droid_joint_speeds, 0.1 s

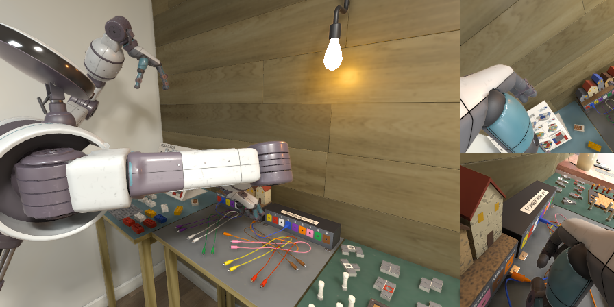R joints 115 31 -111 100 -122 98 -17, 762 -159 37, 28 3 -96, 10 -99 0, 8, tips 24 38 133, 27 78 135, 8 55 93. L joints 139 54 -55 111 92 -115 55, 543 251 647, 0 0 -100, -100 0 0, 119, tips 21 14 152, 30 -130 154, 6 -130 154. Torso joints 463. Base. Camera -18 -770 570, 71 67 -22, 69 -73 -2

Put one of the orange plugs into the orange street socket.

[-0.03, -0.01, -0.01, -0.11, -0.06, -0.14, -0.13, 0.93, 0.000, 0.000, 0.000, 0.000, 0.000, 0.000, 0.000, 0.000, 0.000, 0.00, 0.00, 0.00, 0.00, 0.00, 0.00, 0.00, 0.00, 0.000, 0.000, 0.000, 0.000, 0.000, 0.000, 0.000, 0.000, 0.000, 0.000, 0.000, 0.000, 0.00]
